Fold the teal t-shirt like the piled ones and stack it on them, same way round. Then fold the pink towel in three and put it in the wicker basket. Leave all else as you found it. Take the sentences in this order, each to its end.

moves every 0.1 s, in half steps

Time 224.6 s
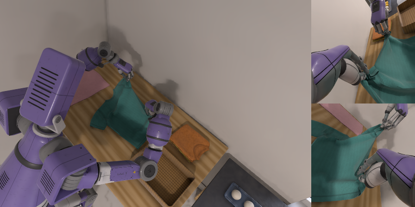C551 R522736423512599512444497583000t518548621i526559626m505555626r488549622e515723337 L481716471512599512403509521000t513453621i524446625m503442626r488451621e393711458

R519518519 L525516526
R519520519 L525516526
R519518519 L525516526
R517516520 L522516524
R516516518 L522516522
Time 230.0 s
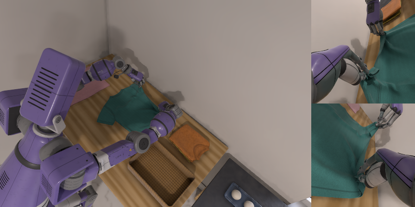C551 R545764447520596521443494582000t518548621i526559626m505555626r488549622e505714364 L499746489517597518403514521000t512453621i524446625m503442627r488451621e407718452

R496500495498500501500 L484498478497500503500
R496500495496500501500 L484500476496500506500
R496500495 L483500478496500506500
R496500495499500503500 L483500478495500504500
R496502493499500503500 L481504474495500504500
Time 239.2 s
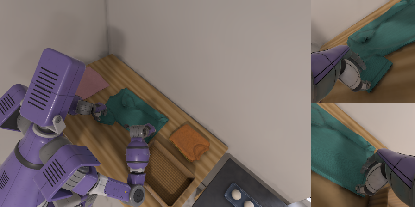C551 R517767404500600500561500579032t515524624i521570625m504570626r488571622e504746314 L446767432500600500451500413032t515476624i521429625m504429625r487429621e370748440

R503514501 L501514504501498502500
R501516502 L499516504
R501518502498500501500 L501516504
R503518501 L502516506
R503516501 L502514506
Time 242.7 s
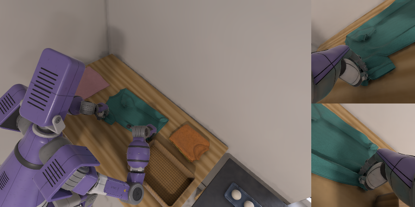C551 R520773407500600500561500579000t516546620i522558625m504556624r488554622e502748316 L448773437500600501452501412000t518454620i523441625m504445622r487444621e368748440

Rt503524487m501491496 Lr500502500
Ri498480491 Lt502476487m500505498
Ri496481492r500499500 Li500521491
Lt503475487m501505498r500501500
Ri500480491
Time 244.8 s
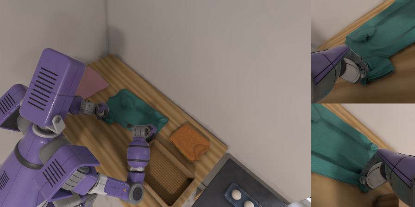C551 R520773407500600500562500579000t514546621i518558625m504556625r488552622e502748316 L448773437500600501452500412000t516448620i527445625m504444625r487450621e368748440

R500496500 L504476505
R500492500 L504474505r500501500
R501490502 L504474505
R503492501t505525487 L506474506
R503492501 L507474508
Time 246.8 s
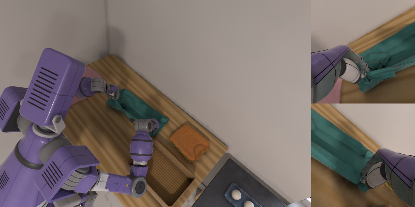C551 R524765412500600499562500579000t513547621i519556625m503555625r488551622e505744323 L463748456499600499448499415000t516448620i527445625m504444625r488450621e386736449

R507500510r500499500 L522506531
R507500508 L524510530500504500500
R509502508 L525514532499504498500
R509502510 L522516531499504498500
R507504510 L522518531
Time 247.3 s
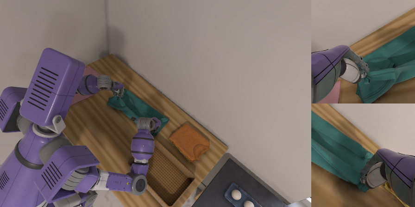C551 R526765415500600499562500579000t513547621i519556625m503555625r488550622e505744325 L469751464499600499444499417000t516448620i527445625m504444625r488450621e388735449

R507504508 L522520529502504499500
R507504508 L519522527502504499500
R507504508 L519520526
R505506509 L517518522500502500500
R506506506 L515520520
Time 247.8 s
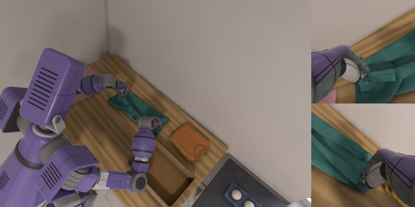C551 R527766417500600499562500579000t513547621i519556625m503555625r488550622e505743328 L475756471499600499442499418000t516448620i527445625m504444625r488450621e391735449

R506504504 L514520519
R504504505 L514520517
R504506505 L511520515
R504506505 L511522515
R504506505 L511522513e503498501
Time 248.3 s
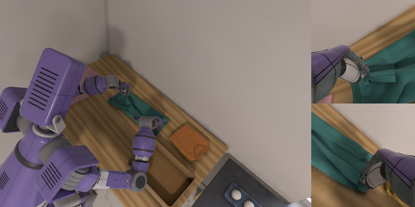C551 R529768419500600499562500579000t513547621i519556625m503555625r488550622e505744329 L479762476499600499442499419000t516448620i527445625m504444625r488450621e393735448

R504506505 L510520512
R503506503 L509520514
R503506503 L508522512
R503508503 L507522510
R501506504 L507518508
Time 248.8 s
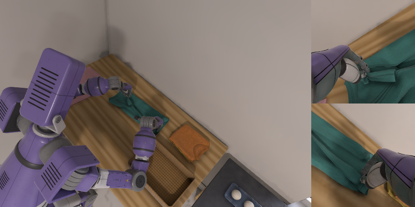C551 R530770420500600499562500579000t513547621i519556625m503555625r488550622e504744329 L481768479499600499442499419000t516448620i527445625m504444625r488450621e394736447

L506510504
L503504501
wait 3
Rt506524487m501489495 Lt503479488
Rt504515493i501486494m501493497r500502500 Lt502489494i493514494m500507496r500497500
R503502501502500499500t503498501i502496499m501499500r500507500 L501500502501502497500t500506502i494505498m500501499r500493500
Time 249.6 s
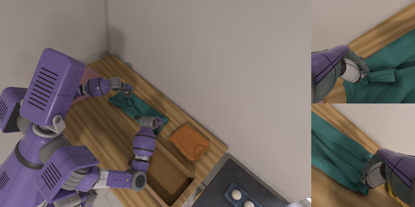C551 R530770420500600499562500579000t513547621i519556625m503556625r488550622e504744330 L482769480499600499442499419000t515448620i526444626m504444625r488450621e395736447

R507502508508500493500t502489503i502502500m501503500r500508500 L504500507508502491500t500516504i497498500m500497500r500492500
R511504513513500489500t501486504i500503500m501503500r500507500 L510502512513502487500t501518504i497498499r500493500
R511504515513500489500t501484503i500506500m500507500r500507500 L511502515513500487500t501522504i497494499m501493500r500493500
R514502517508500493500t500493501i500503500m500503500r500504500 L512500517510500491500t500509501i499496500m500497500r500497500
R514502519505500496500t500493500i500507500m500507500r500507500 L512500517t500506500i500493500m500493500r500493500
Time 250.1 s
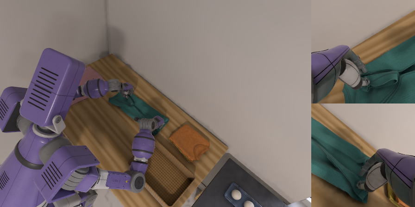C551 R533771424507599508561489578016t515530625i521561625m504562625r488561621e503746329 L484769484508599508442511420017t515470625i520439625m504438625r487439621e393738446

R515500520503500497500i500505500 L514500517503500497500
R515500520503500497500m500504500r500504500 L514500519503500497500
R514502519503500497500t500499499 L514500517503500497500
R512502517503500497500 L511500515503500497500
R511500515503500497500 L509500516503500497500
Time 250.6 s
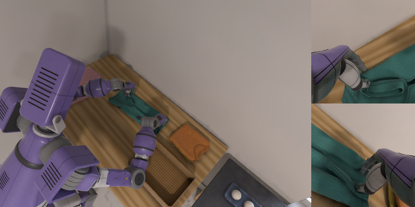C551 R537771429510599511561485578025t515527624i521566625m504567625r488567621e503745333 L488769488511599511442515420024t516473624i521434625m504434625r487433621e396737446

R511498513503500497500 L508498512503500497500
R507496510t500501500 L507496508
R505488509 L507488508
R504480507 L506482506
R506476504 L504478505
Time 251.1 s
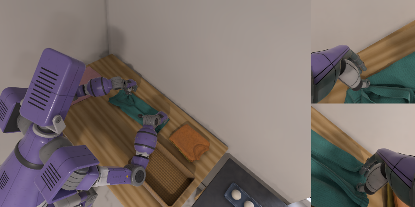C551 R539768432511599512561483578024t515527624i521566625m504567625r488567621e503743335 L490767491512599512442517420024t516473624i521434625m504434625r487433621e398736447

R503476503 L503476503
R501476504 L501478502
R499478503 L500482500
R496480501 L497482499
R496480501 L497480497
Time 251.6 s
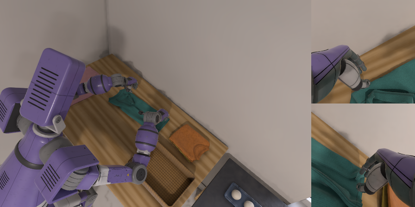C551 R539762433511599512561483578024t515527624i521566625m504567625r488567621e504741337 L490761491512599512442517420024t516473624i521434625m504434625r487433621e398734448

R496478499 L497480497
R496478499 L497480497
R496480499 L496482495
R494478500e508490499 L494482494
R491478499 L492482494e490492507
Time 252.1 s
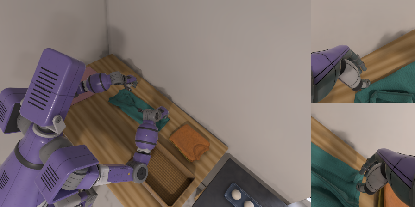C551 R537756433511599513561483578024t515527624i521566625m504567625r488567621e506739338 L489756490512599512442517420024t516473624i521434625m504434625r487433621e398732449

R491480497 L491480492
R489480497 L491480490
R489482497 L493484490
R493488498 L494492494
L497498499
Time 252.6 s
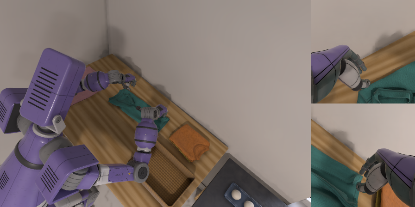C551 R535751432511599512561483578024t515527624i521566625m504567625r488567621e507738338 L487751488512598512442517420024t516473624i521434625m504434625r487433621e396731450

hold
hold
hold
hold
B505497500
B517491500
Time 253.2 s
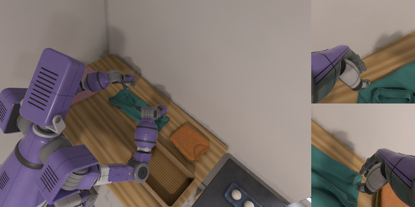C551 R535751432512599512561483578024t515527624i521566625m504567625r488567621e507738338 L487751488512598512442517420024t516473624i521434625m504434625r487433621e396731450

L504502501 B530483500
R509508501500500500500 B539478500
R504504501 B541476501
B535480501
B522488500
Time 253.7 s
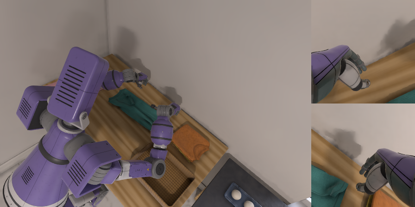C551 R557752438512599512561483578024t515527624i521566625m504567625r488567621e528738344 L509752495512599512442517420024t516473624i521434625m504434625r487433621e417731456

hold
hold
hold
hold
hold
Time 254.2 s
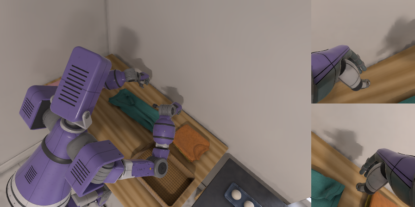C551 R558751439512598513560483578024t515527624i521566625m504567625r488567621e530738345 L510751495512599512442517420024t516473624i521434625m504434625r487433621e419731457

hold
hold
R496500493498492501500 L506500492501508502500
R492500488497486499500 L512500486501514502500
R491500484497482499500 L515498481501518502500
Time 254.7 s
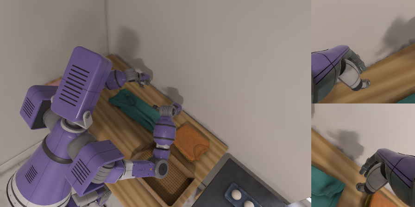C551 R557752438512599512556483581024t515527624i521566625m504567625r488567621e531738343 L512752494512599512438517424024t516473624i521434625m504434625r487433621e419731457

R491498484498482501500 L514498479499518503500
R491498484496480501500 L517500480499520504500
R491500484496480499500 L517502480501520504500
R489500485496480499500 L517500476501520502500
R488500483496478501500t500497500i500502500m500502500r500502500 L519500473499522503500t499503500i500497500m500498500r500497500
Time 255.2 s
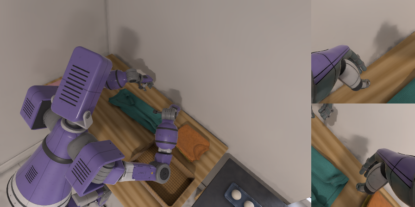C551 R554751433510599511540486591024t515527624i521566625m504567625r488567621e533737338 L516752488511599510424515437024t516473624i521434625m504434625r487433621e421730457

R486500483496476501500 L519500475499524504500
R488500483496474501500r500502500 L521500472501524504500m500498500
R486500483496474499500 L520498471501526504500
R486500481496474499500 L522500470499528504500
R484500482496472501500 L523500467499528504500
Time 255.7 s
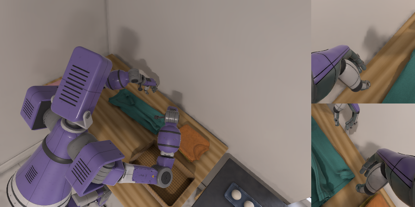C551 R550751428508599509517490598029t515525624i521568625m504569625r488569621e535736333 L522751480509599508411511457029t515475624i521431625m504431625r487430621e424729457

R484500484494470502500 L525500467501528504500
R486500483494470500500 L525500467501528504500
R486500483496470499500t500498500i500503500m500503500r500503500 L526500464499530504500t500503500i500498500m500497500r500498500
R484500484496470499500 L526500462499530504500
R484500484494470500500r500502500 L526500462499530504500t500502500m500498500r500498500
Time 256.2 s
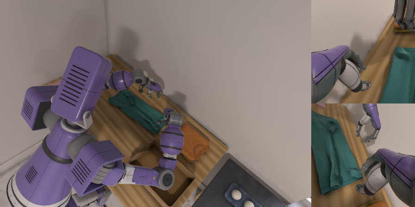C551 R546751424506600507489494599032t515523624i521570625m504571625r488571622e536733330 L528751470507600506402508483033t515477624i521430625m504429625r487429621e431726455

R485502486494470502500 L524504465499530504500
R486504488497470503500 L524508465499530503500
R484510490496472501500 L524510465499528503500
R481512493496474501500t500497501i500503500m500503500r500503500 L523514465497526503500t500503500i500497500m500497500r500497500
R480516496497474503500 L523516465497526503500
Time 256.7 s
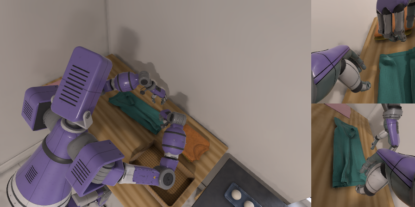C551 R541753421503600504462498592035t515522624i521572625m504572625r488573622e537732331 L535754460504600503401504511035t515478624i521428625m504428625r487427621e439724452

R482518497497474503500t500497500 L521516468499524503500
R482520497498476501500 L521518468499524503500
R481520500498478501500 L520520471499524503500
R482520502496478501500 L518518471499522503500
R484520501496480501500 L519518473499520503500
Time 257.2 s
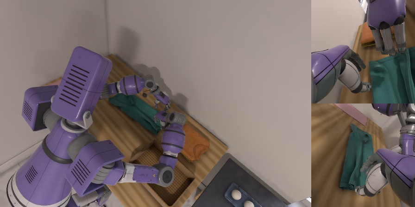C551 R536759420501600502442499581040t514519624i521574626m504574625r488575622e536734334 L540759451502600501406502533040t514481624i521426625m504425625r487425621e447723447

R484518501498482501500 L517518476499518503500
R484518501498482501500 L515516476499518503500
R484518503498482501500 L515516476501518502500
R486516502498484501500 L514516477501516502500
R494510500500490500500 L508510487
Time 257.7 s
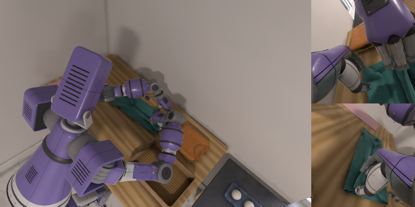C551 R532764421501600500429500570040t514519624i521574626m504574625r488575622e535735338 L545764444500600500413500549040t514481624i521426625m504425625r487425621e454721440

L503502495500502500500
R500500500
hold
hold
R499506503 L502506499
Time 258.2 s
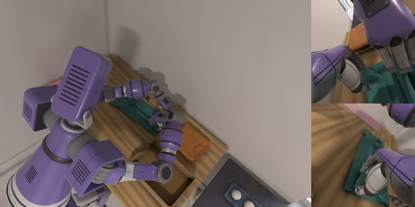C551 R532764421501600500428500569040t514519624i521574626m504574625r488575622e534735338 L545764444500600500413500549040t514481624i521426625m504425625r487425621e455720440

R499512503498500501500 L502512499
R497518503 L499518498
R497520505 L499520498
R497520505501500502500 L499522498
R497520505 L501520496498502501500
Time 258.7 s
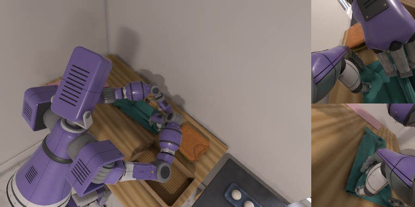C551 R531769422499600500428500569040t514519624i521574626m504574625r488575622e533736339 L545769443500600500413500549040t514481624i521426625m504425625r487425621e455722439

R499518503 L501518497
R499514503 L499514498
R499506503 L500508500
L500502500
hold
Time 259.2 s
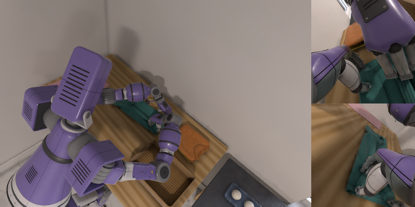C551 R531771422499600500428500569040t514519624i521574625m504574625r488575622e532737339 L545772443500600500413500550040t514481624i521426625m504425625r487425621e456723438

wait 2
R500502500
R500504500 L500504500
R500506500 L500506500
R500508500 L500506500
R500508500 L500508500
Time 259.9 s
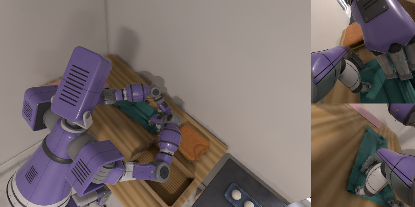C551 R531772422499600500428500569040t515519624i521574625m504574625r488575622e532738339 L545772443500600500413500550040t514481624i521426625m504426625r487425621e456723438

R500508500t501501500 L500508500
L500508500
L500508500t501500500
R500508500 L500508500i500499501
hold
Rt500503500i500498500m500498500r500498500 Lt501497500i500501500m500502500r500503500
R500508500t501506499i500497499m500499500r500494500 L496510501t501491499i500504499r500506500
R499508503t501517497i500491498m500496499r500494500 Lt502480496i500510498m500505499r500506500
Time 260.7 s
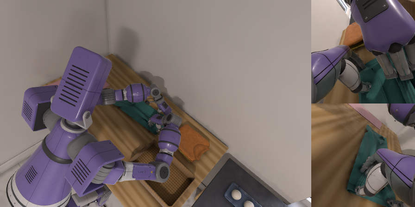C551 R531772422500600500428499569038t515520624i521572625m504573625r488572622e532738339 L545773443500600500413501550036t515479624i521428625m504427625r487428621e455723437

R497508503t502528492i499485496m500492498 L495508504t503470491i500517496m500508498
R497508503t503532488i499482495m500490497r500497500 L493508504t503470488i500518495m500510497r500503500
R497506503t503524490i499485496m500491498r500496500 L493506504t502479491i499514496m500509498r500505500
R496504501t502515494i500488497m500492499r500495500 L495506504t502486494i499513496m500508499r500506500
R496506501t502514494i500486496m500492499r500495500 L495508504r500505500
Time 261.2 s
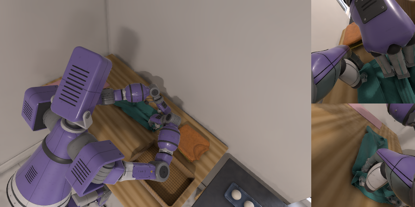C551 R530773423499600500428499569003t516544618i520560623m504564623r488565622e532738340 L544773443500600499413501550002t516456619i520439623m504437623r487436621e454724438

R497508503t502516493i500485495m501492498r500495500 L494508506t502485493i500515495m501507499r500504500
R497508503t502517492i499485495m501491498r500495500 L492508507t502484493r500504500
R497510503t502518492i499484494 L492510507t502483493i500516495m500507498
R495510504t503520491i499484494m500491498r500497500 L493510504t502481491i499518494m500508497r500502500
R495508504t503521490i499483493m500491497 L493510504t502480490i499519493m500509497r500502500
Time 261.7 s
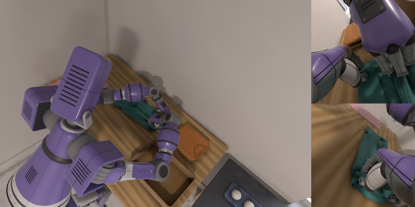C551 R529773424499600500428499569002t516543620i521559624m504561624r488558622e531738340 L543773444501600499413501550001t517455620i521439625m504439624r487441622e453725439

R495508504t503522490i499482493m500490497r500498500 L492510507t502479489m500509497r500502500
R495510504t503522489r500498500 L492510507i499520492m500509497r500502500
R496510506i500481492m501490496r500498500 L492510507m501510497r500502500
R496508506t504523488i500480492m501489496r500498500 L492510507t502478489
Li500521492r500502500
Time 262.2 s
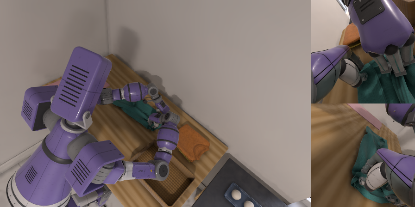C551 R528773425499600500428499569001t516543620i519559625m504560625r487556622e531738341 L542773445501600499414501550000t517455620i520439625m504441625r487444622e452726440

Rt504524488 Lm500510496
Ri500480491m500489495r500498500 Lt502477488r500502500
Rt504525487 Li497521491
R498508501m501488495 Lt502476487
Lm501511495
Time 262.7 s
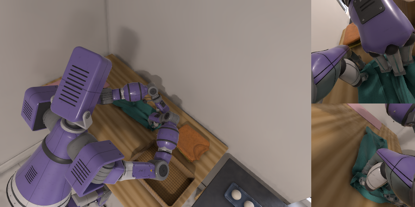C551 R528773425500600500428499569001t515543621i517558625m504559625r487553622e531738341 L542773445501600499413501550000t518456621i524440625m504441625r487445622e452726440

R500508500
hold
R500506500
R498494501 L495498504
R494480502497500499500 L493484504
R493470504 L496472506500498500500
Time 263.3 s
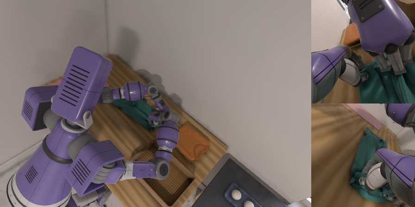C551 R527770426500600499428501569001t515543621i517558625m504559625r487553622e532738342 L541771445500600499413500550000t519456621i524440625m505441625r487446622e451726441

R494468506 L494466506r500501500
R494468506t504526487 L492466507
R492466507497500499500 L492466507
R488466508i503479491 L492466507
R487466511r500499500 L488466508
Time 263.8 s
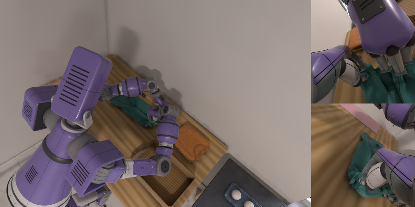C551 R525760428501600498428502569001t515543621i516558625m504559625r487553622e533734345 L539761447500600500413500549000t519456621i525440625m505441625r487446622e449724444

R487466511m500488495 L486466509497500499500
R485468513499500498500 L487466511
R483466514497500497500t505526486 L485464513497500499500
R480464515495500497500i503478491 L481464514497500497500
R474462519496500495500 L476464518496500495500
